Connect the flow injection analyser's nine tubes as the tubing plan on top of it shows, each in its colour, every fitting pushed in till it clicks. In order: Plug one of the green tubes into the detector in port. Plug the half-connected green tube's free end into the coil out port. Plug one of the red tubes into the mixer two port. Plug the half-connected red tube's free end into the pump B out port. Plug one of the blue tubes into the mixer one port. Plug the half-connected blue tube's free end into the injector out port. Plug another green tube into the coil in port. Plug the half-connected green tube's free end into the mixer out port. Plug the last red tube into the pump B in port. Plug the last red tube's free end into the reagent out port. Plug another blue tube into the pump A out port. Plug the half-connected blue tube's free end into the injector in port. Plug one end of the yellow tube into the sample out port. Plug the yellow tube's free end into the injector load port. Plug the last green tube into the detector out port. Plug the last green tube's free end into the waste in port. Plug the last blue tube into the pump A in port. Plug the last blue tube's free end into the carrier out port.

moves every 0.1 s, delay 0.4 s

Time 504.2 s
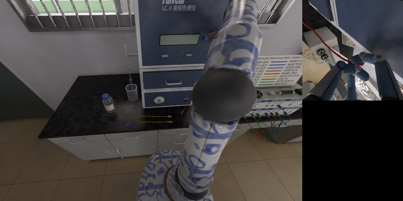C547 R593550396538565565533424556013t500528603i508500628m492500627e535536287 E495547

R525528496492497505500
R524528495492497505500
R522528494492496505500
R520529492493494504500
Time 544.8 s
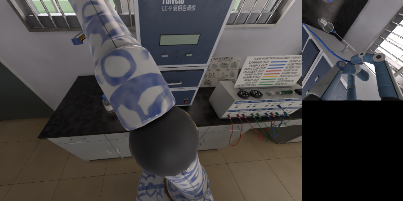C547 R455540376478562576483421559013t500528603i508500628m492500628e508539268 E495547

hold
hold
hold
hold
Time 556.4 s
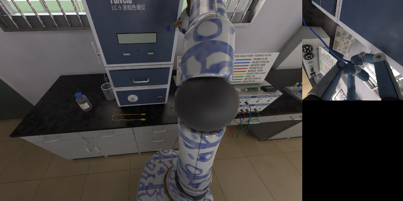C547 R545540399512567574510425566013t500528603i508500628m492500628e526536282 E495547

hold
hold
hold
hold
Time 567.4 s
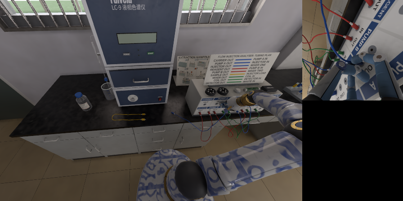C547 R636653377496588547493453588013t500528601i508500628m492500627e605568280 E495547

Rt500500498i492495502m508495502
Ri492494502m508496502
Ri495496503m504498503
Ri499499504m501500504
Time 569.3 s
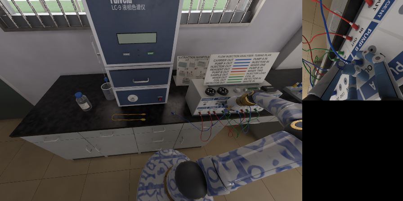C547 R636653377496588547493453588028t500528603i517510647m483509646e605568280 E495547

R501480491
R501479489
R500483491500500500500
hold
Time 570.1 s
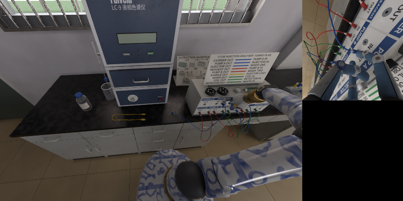C547 R636641372497588547493453588028t500528602i517509647m483509646e601562274 E495547

R479498488501497500500t500465527i493496486m507496486
R469496482501495500500t500461522i501501489m499501489
R462498480501493500500t500477510i507505497m493505497e483483480
R456503483500491501500t500483508i504504498e485485483
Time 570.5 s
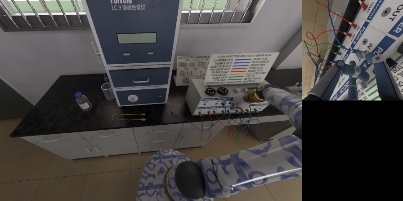C547 R637641372496588547493453588028t500528602i517509647m483509646e601562274 E495547

R451508488500489501500t500493502m497502500e490490488
R450514495500487501500e495496495
R449519500500487501500t500499499
R448521503500487501500
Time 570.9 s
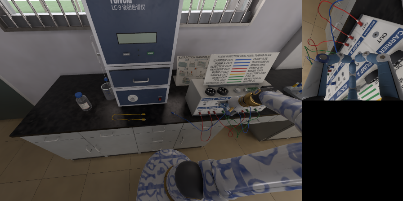C547 R622640365493588548485452586014t500487632i514508633m486508633e596555267 E495547

R449521503500486501500
R450520503499486501500
R452520503499487500500
R459519506500489500500
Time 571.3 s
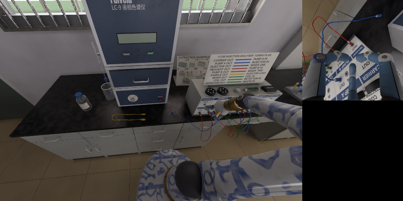C547 R600646363484587546471451582020t500482633i515509632m484509633e592552264 E495547

R468517509500490500500
R474517513500490501500
R477517516500490500500
R480517518500490500500
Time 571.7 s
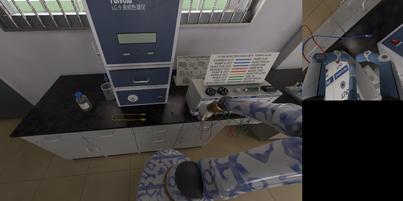C547 R581654364477588542457452576020t500482632i515509632m484509633e593554270 E495547

R480517520500490500500
R481517521500490499500
R481517521500490499500
R481517520500491500500
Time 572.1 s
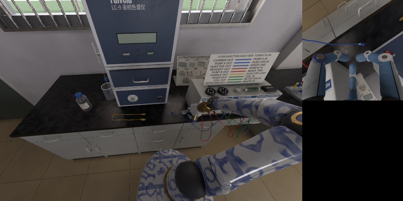C547 R567663370470588537445452568020t500482632i515509632m484509633e596558281 E495547

R482518520500491500500
R483516519500491499500e496515528
R485514516500492499500
R491508509
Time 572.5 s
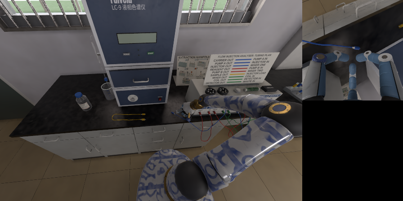C547 R559671379465588532435452559020t500482632i515509632m484509633e599566294 E495547

R497502503
hold
hold
Rt500505504
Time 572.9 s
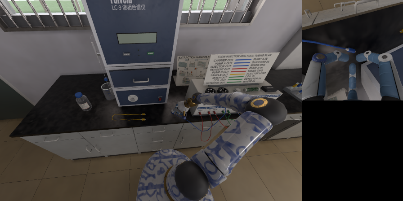C547 R552678386461588527428453551020t500482632i515509632m484509633e598573306 E495547

Rt500512504
Rt500518496
Rt500523485
Rt500522484
Rt500520481
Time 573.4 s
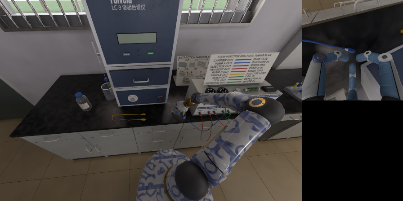C547 R552678386462588527428453551019t500483634i515509632m484509633e598574307 E495547

Rt500517481
Rt500513484
hold
hold
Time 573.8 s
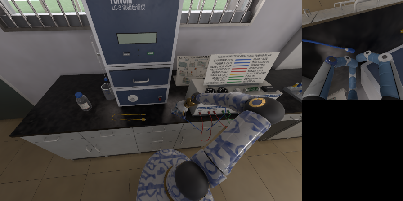C547 R552678386462588527428453551014t500509623i515509632m484509633e598574307 E495547

R503507497
R506515495
R506520495
R504521497
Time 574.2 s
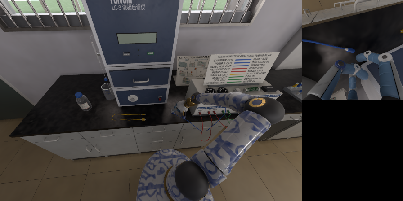C547 R552678386462588527428453551026t500527603i515509632m484509633e598574307 E495547

R501517499
R500512499
R500506499t500500499
Rt500500498
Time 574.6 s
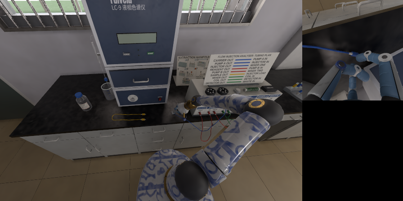C547 R554683385462588527428453551027t500528602i515509632m484509633e599577307 E495547

Rt500500499
hold
Rt500500501
Rt500500501
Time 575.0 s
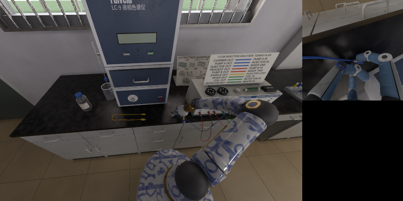C547 R554689384462588527428453551027t500528602i515509632m484509633e600580309 E495547

Rt500500502i492495502m508495502
Rt500500501i490494499m510494499
Ri486492489m514492489
Ri486492488m514492488
Rt500500498i486494487m514494487
Ri485497487m515497487
Ri484500487m516500487
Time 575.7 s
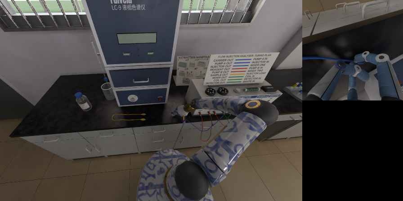C547 R554689384462588527428453551018t500528602i510506634m490506634e600580309 E495547

Rm516500488
Rt500500501
hold
hold
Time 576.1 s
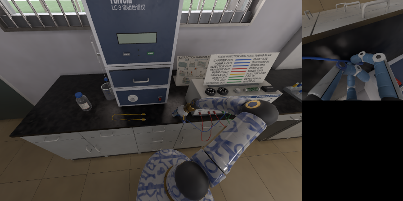C547 R554689384462588527428453551013t500528601i508499628m492500629e600580309 E495547

R502489497
R505479494500501500500
R508474490500502500500
R511474486500504500500
R518473480500508500500
R525472475500512500500
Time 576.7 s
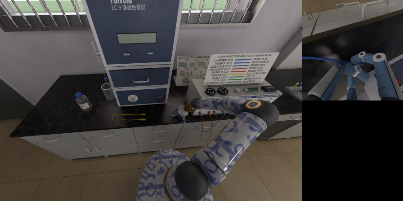C547 R554687384462588527428453551013t500528602i508500628m492500628e600579308 E495547

R530471471499515501500
R533471469499516501500
R535471471500516500500
R537472473500515500500e487479457
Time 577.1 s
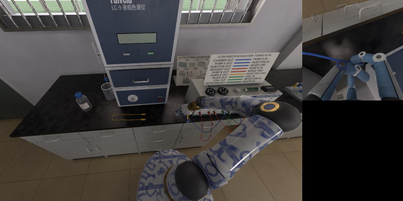C547 R560676378464588530431453556013t500528601i508500628m492500628e600570297 E495547

R539473477499514501500
R541472481499514501500
R544472485499513500500
R545473487499512500500
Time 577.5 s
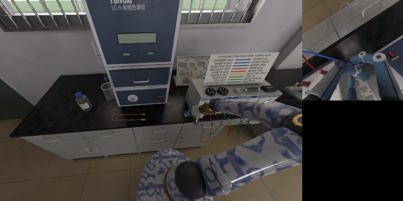C547 R574663366472588538446453570013t500529601i508500628m492500628e597558277 E495547

R546473488499512500500
R546473488500512500500
R546475490500511500500
R547478493500511500500
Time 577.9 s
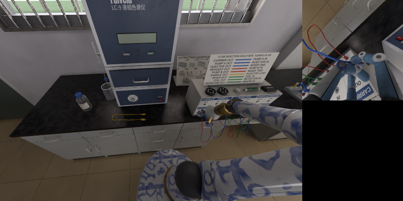C547 R589652358479588542460453579013t500528602i508500628m492500628e592552263 E495547

R549484497500509500500e506504503
R550490501500508499500e512509508
R552496505500506499500e520516511
R553500508500505499500
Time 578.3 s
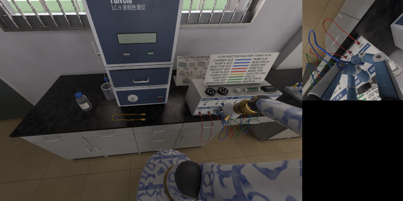C547 R612639352488589544476454586013t500529601i508500628m492500628e590551256 E495547

R553503510501505499500
R551505513501504499500
R542510519501504499500
R532516526501504499500
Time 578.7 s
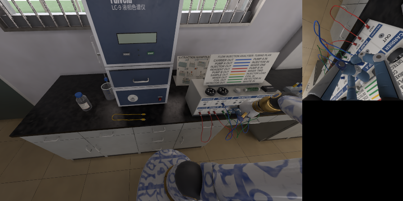C547 R633635352492589545486454588013t500528602i508500628m492500628e595555258 E495547

R519521528500504499500
R510524527500503499500
R504523523
R501522518
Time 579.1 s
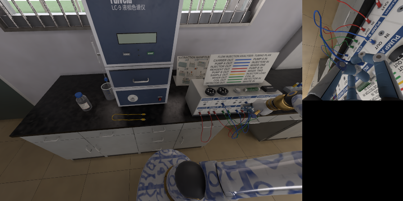C547 R654637358495588547492453588013t500528601i508500628m492500628e606567266 E495547

R500519513
R499515509500501499500
R499508505
R500503502
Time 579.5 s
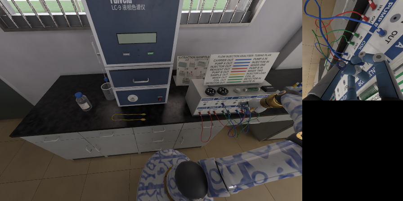C547 R660645367496588547495453588013t500529601i508500628m492500628e612577277 E495547

hold
hold
hold
hold
